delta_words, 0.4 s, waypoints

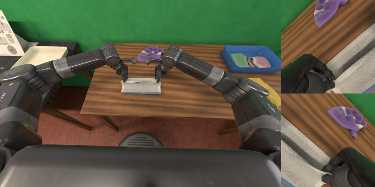R 110 506 391, -1 95 -31, -8 31 95, 0, tips 15 39 125, 25 50 126, 6 49 125, -10 43 56, -22 42 51. L -103 504 396, 0 95 -31, -13 -30 -94, 0, tips 15 -39 126, 24 -52 126, 7 -51 126, -10 -43 56, -22 -42 51. Base. Camera 567, 0 87 50, 100 0 0

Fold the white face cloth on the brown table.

R down 8 away 10 tipnear 1 open 1t505538481i493482491m499483489r499500500l501499501 L left 2 down 8 away 10 tipnear 1 tipleft 1t505460479i495518492m498517490r500500500l501500501 B500500500
